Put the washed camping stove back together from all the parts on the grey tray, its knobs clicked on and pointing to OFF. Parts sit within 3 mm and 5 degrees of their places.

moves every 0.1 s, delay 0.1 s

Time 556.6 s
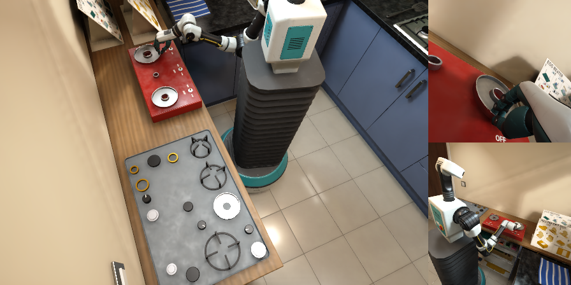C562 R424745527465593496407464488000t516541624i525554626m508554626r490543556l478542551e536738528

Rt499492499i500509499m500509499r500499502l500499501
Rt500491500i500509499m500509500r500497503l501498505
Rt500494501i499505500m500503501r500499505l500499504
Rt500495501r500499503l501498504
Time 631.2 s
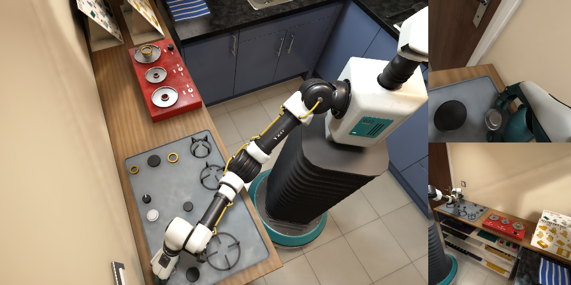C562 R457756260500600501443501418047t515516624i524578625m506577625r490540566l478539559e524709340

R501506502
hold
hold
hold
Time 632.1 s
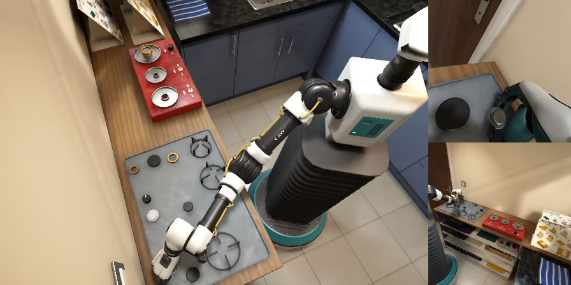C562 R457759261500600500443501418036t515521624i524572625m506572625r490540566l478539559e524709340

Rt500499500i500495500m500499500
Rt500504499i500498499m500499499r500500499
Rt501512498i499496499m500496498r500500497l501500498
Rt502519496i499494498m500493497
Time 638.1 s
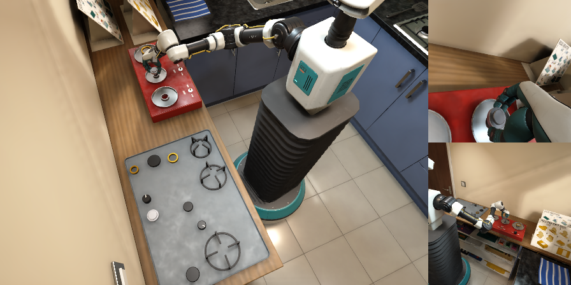C562 R422733480500600500407500536032t515523624i524569625m507570625r490543556l478542551e518704503

R500499507500505500500
R500501510500506500500
R500503511500507500500t503517496m499491497
R500505509500506500500
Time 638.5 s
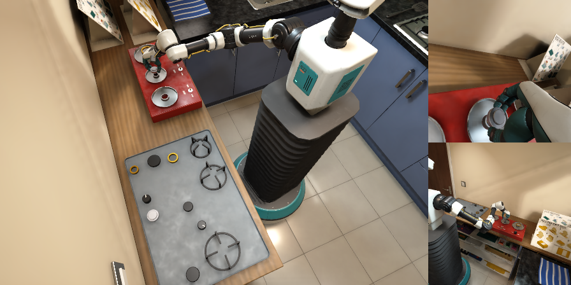C562 R422733483500600500409500542032t515523624i524569625m507570625r490543556l478542551e518704503

R500505505
R500503501501501500500
hold
hold
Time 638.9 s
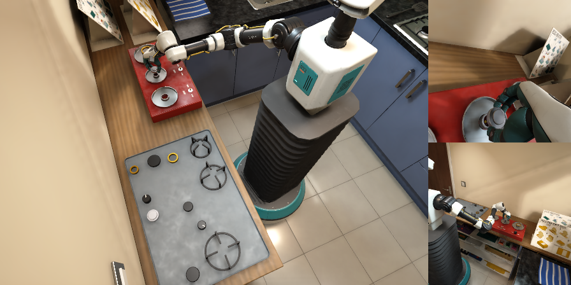C562 R421736485500600500411500546032t517522624i524569625m506569625r490543556l478542551e518705503

hold
hold
Rt500517496
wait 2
R500503500
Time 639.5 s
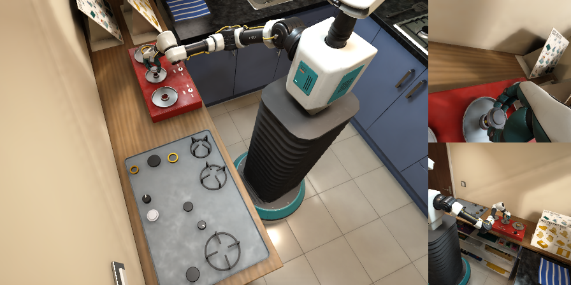C562 R421736485500600500411500546032t516522624i524569625m506569625r490543556l478542551e518705502

R500507500
R501508499
R501506499
R501504499
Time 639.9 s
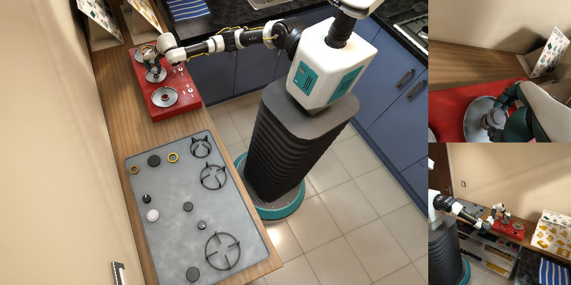C562 R421738485500600500411500546032t516522624i524569625m506569625r490543556l478542551e518706501

R501503499
R501503499
R501504499
R501503499
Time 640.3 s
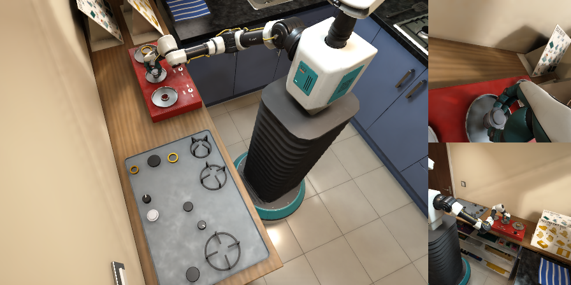C562 R421741485501600500411500546032t516522624i524569625m506569625r490543556l478542551e519708500

R501503499
hold
hold
hold
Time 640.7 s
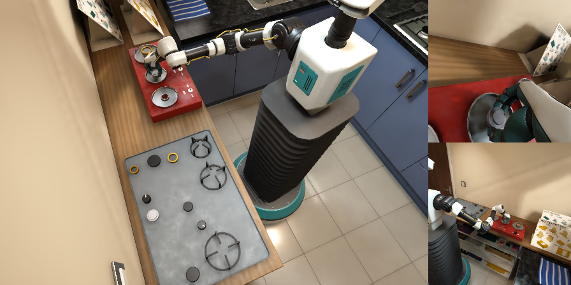C562 R421743485500600500411500546032t516522624i524569625m506569625r490543556l478542551e519709500

Rt500509498i499496499m500496498
Rt500501500i500499500m500499500
Rt500498500i500502500m500502500
Rt500496500i500504500m500504500
Rt500495500i500506500m500507500r500499502l500499501
Rr500496504l501497503
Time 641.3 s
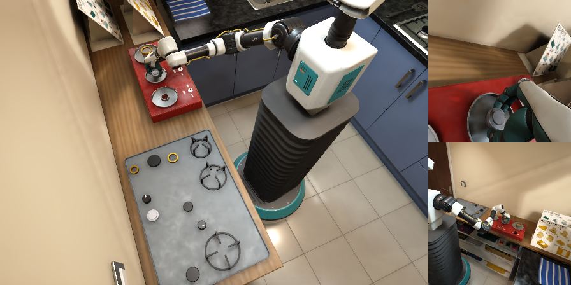C562 R421743485500600500411500546037t515520624i524572625m506571625r490543556l478542551e519709500

Rt500499500m500503500r500499505l501498505
Rr500499503
R501493498r500500502
R501482497r500500502l500501503
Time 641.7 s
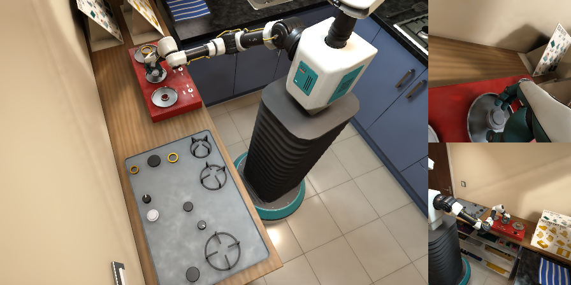C562 R421743485500600500411500546045t515517624i524576625m506577625r490541561l479539555e519709500

R501474486500496500500t500489500i500512500m501511500r500500502
R503475468500491500500r500500502l500500502
R504482452500486500500r500500502l500500501
R504491444500484500500m500503500r500500502l500500501
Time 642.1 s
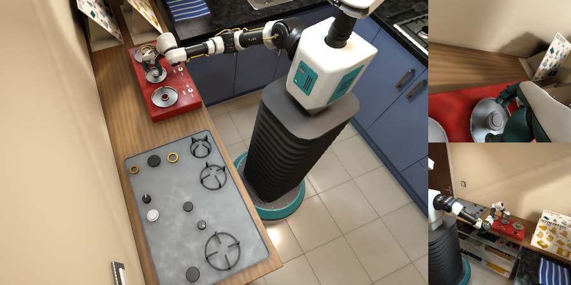C562 R421735479500600500409500541061t515509624i524585626m506585625r490541563l478540558e517708498

R503497443500483500500r500500502l501500501
R503499443500483500500
R504500443500483500500
R504501443500484500500
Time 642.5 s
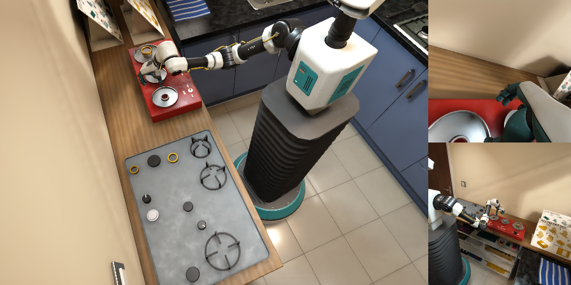C562 R423733456500600500402500518067t515506624i524588625m507588625r490541565l479540559e514718480

R504502443499484500500
R505502444499483500500
R505504445500483501500
R504508446500484501500
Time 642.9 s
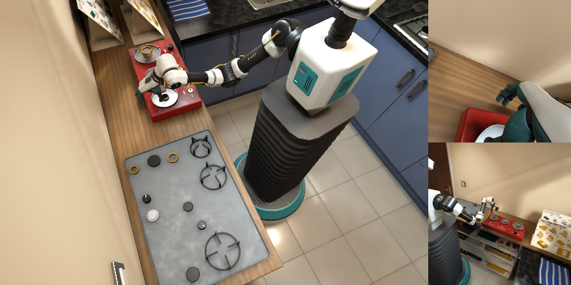C562 R424734432501600500400501493067t515506624i524588625m507588625r490541565l479540559e514724459

R504511445500484500500
R504512446500484500500
R505512446499484500500
R505513446499484500500
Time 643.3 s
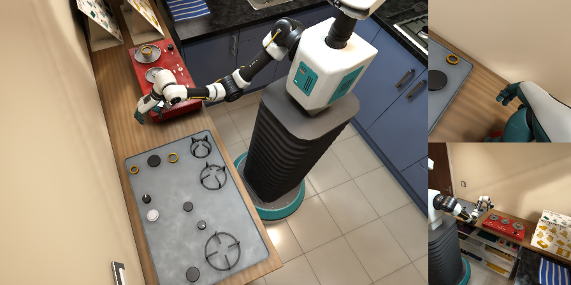C562 R425739408500600501405500470067t515506624i524588625m507588625r490541565l479540559e516724440

R505514446500484500500
R504514445500484501500
R504513449499486501500
R504513456499487500500
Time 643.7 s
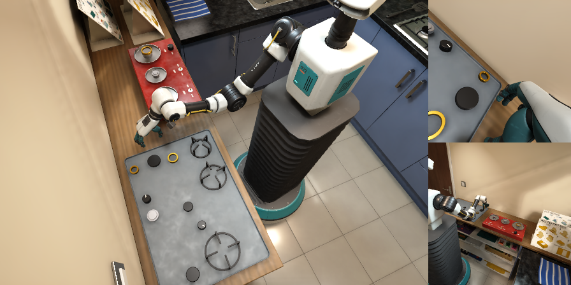C562 R427745385500600501415501448067t515506624i524588625m507588625r490541565l479540559e517721425

R504513467499490500500
R503512480500494501500
R502509491
R501503497500499500500
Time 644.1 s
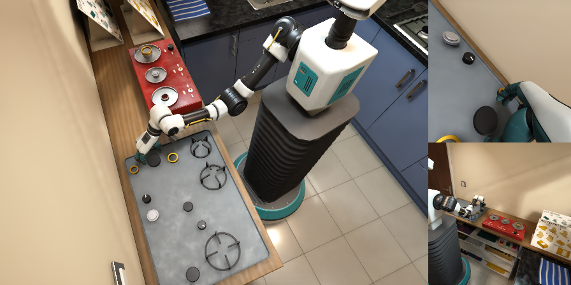C562 R428752371500600500423500436067t515506624i524588625m507588625r490541565l479540559e517717418

hold
hold
R502499500
hold
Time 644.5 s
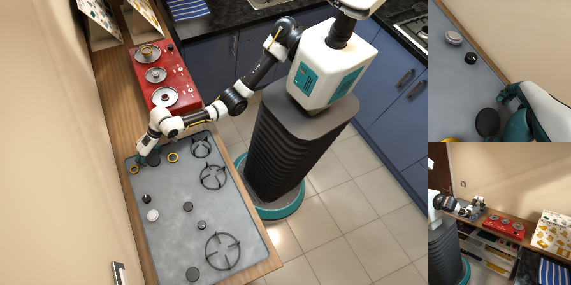C562 R428753370500600500424500435067t515506624i524588625m507588625r490541565l479540559e517717418

hold
R502498500
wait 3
R502505500
R502511500
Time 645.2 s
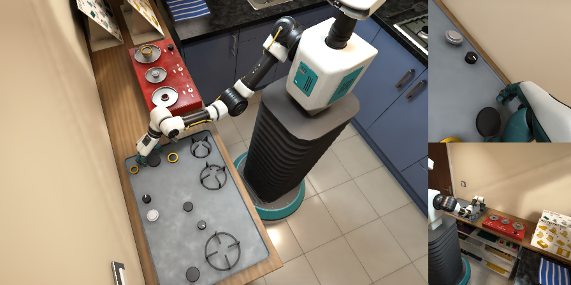C562 R428753370500600500424500435067t515506624i524588625m507588625r490541565l479540559e517717418

R502514501
R501511500
R501509500
R501505500
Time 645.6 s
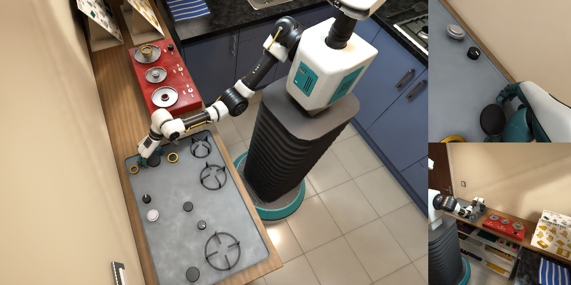C562 R428759370501600500424501435067t515506624i524588625m507588625r490541565l479540559e518718418

R502502500
hold
hold
Rt500506500i500495500m500495500
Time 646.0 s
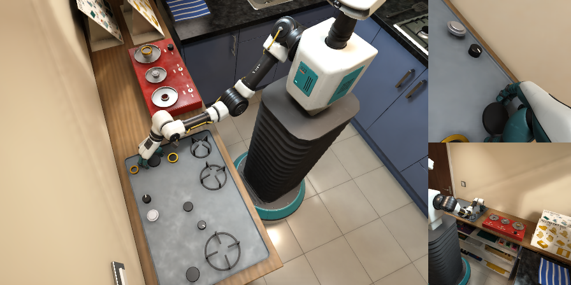C562 R428761370500600500424500435067t515506624i524588625m507588625r490541565l479540559e518718418

hold
Ri500495500m500495500
Rt500504500i500495500m500495500
Rt500504500i500495500m500495500
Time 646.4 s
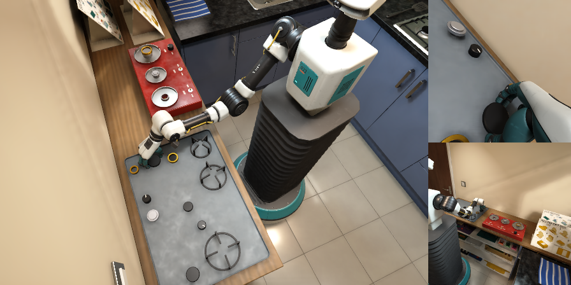C562 R428761370500600500424500435056t515511624i524583625m506583625r490541565l479540559e518718418

Rt500499500i500495500m500500499
Rt500503500i499499500m500499500
Rt500511499i499497499m500495499r500500498l500500499
Rt501518498i499494499m500492499r500500497l500500497
Rt501518498i499492499m500492498
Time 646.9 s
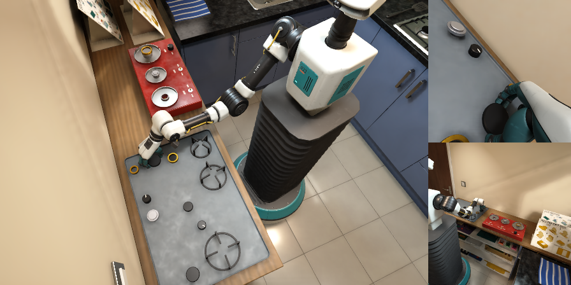C562 R428761370500600500424500435054t515512624i524580625m506581625r490541565l479540559e518718418

Rt501518497i499491499m500490498r500500497l501500498
Rr500500497l501501498
Rl501501498
Rt500518498r500500497l500500498
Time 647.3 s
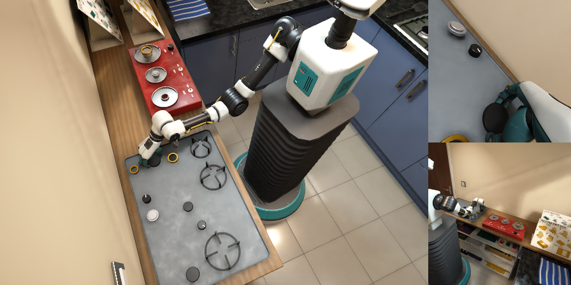C562 R428761370500600500424500435052t516513624i524580625m507581625r490541560l479540555e518718418

Rl500500498
hold
Rr500501498l500501498
R501498500
hold
Rr499501499l500501499
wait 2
R501487502
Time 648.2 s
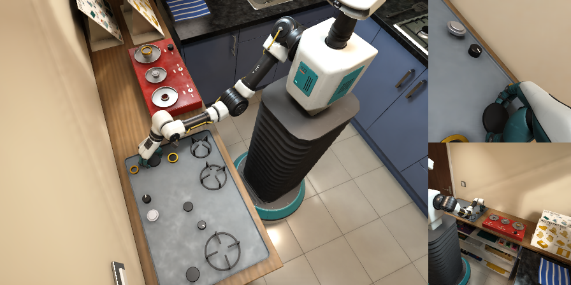C562 R428761370500600500424501435052t515513624i524580625m507581625r490542557l478542551e518718418

R500476506500502501500
R498471521499505501500
R496474538500508500500
R495476548500509499500
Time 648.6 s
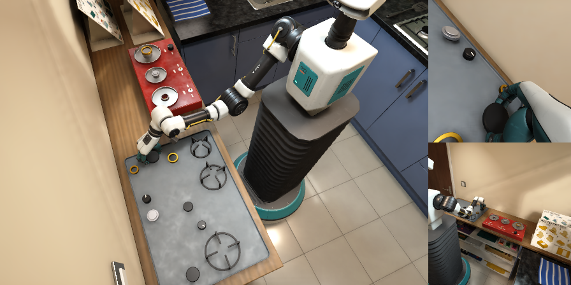C562 R427753374500600500421499438052t515513624i524580625m507581625r490542556l478542551e518719420

R494478549500510500500
R494479549500510500500
R494480549500510500500
R494480549500510500500
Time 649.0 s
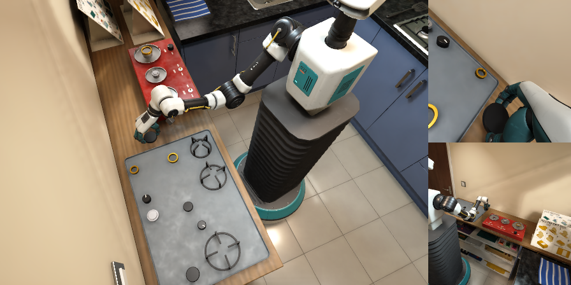C562 R424745395500600499413499450052t515513624i524580625m507581625r490542556l478542551e516723434

R495481549501510500500
R494481550501510500500
R494484551500511499500
R494486551500511500500
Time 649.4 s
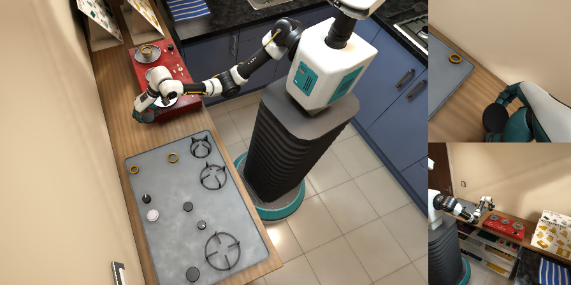C562 R421738416500600500407500463052t515513624i524580625m507581625r490542556l478542551e512722449

R494488551500511500500
R494490551500510500500
R494492552501511500500
R494493552501511500500
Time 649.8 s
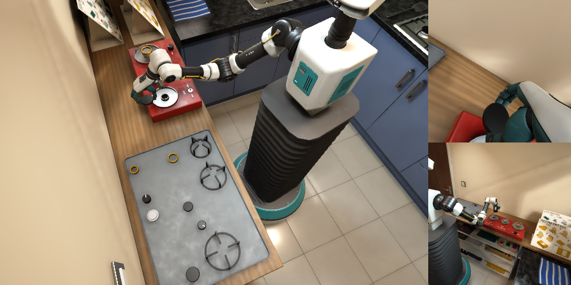C562 R418733438500600499402500478052t515513624i524580625m507581625r490542556l478542551e510719468

R494493553500511500500
R494493552500511500500
R494494552500511500500
R494494552500511501500
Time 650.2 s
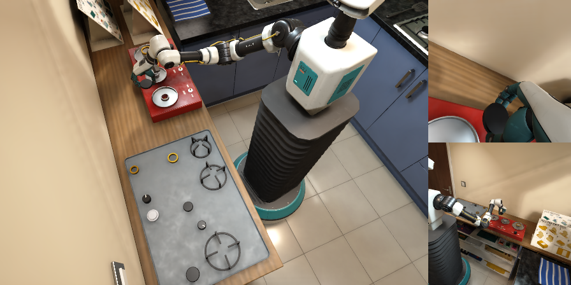C562 R415731461500600500400500495052t515513624i524580625m507581625r490542556l478542551e511711486

R494495552501511501500
R494495552501511500500
R494496551500510500500
R494496552500510500500
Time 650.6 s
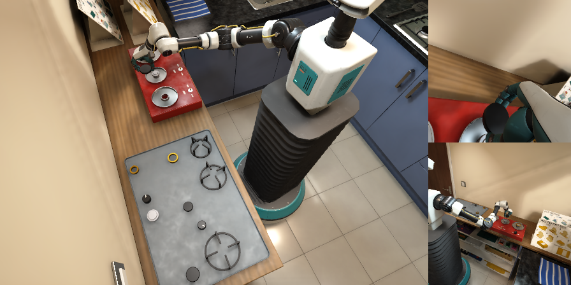C562 R411730483500600500401500511052t515513624i524580625m507581625r490542556l478542551e512701500

R495496552500511500500
R494496553501511500500
R494497551501511501500
R495498545500510501500
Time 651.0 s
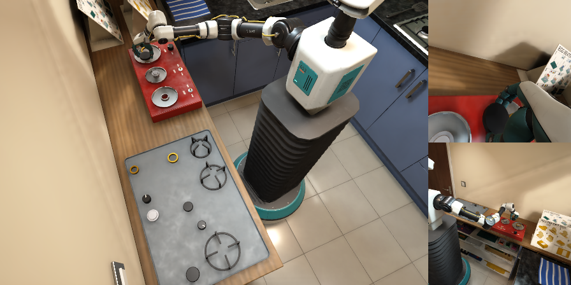C562 R408729506501600500403501526052t515513624i524580625m507581625r490542556l478542551e512693506

R496499539500509500500
R498503526501506500500
R500507513
R501505505501501500500
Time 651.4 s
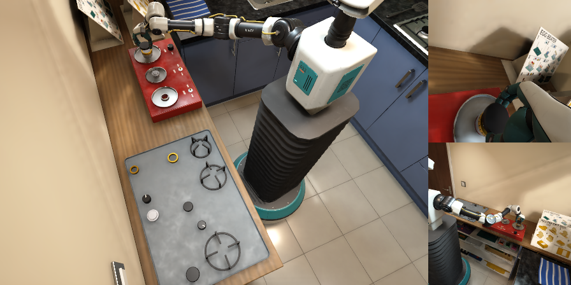C562 R406730523500600499408500538052t515513624i524580625m507581625r490542556l478542551e509692503

R502500501t502518497i500491499m499490498r500501499
hold
hold
hold
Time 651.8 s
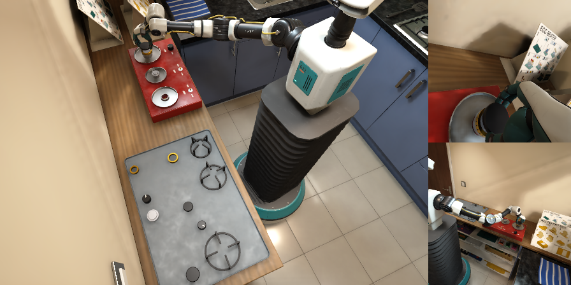C562 R405732524500600500408500539052t516513624i524580625m506581625r490543556l478542551e508692502

hold
hold
R503498498
hold
hold
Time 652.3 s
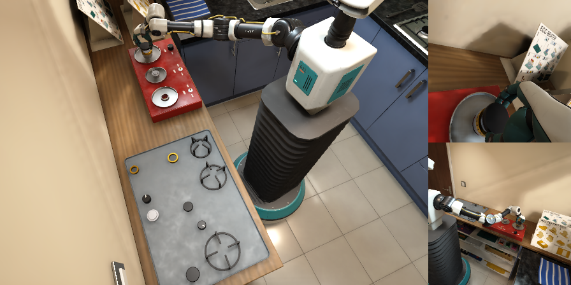C562 R405732524500600500408500539052t516513624i524580625m506580625r490543556l478542551e508692502

hold
R502501499
R502504499
R502506499
R502504499t500518498
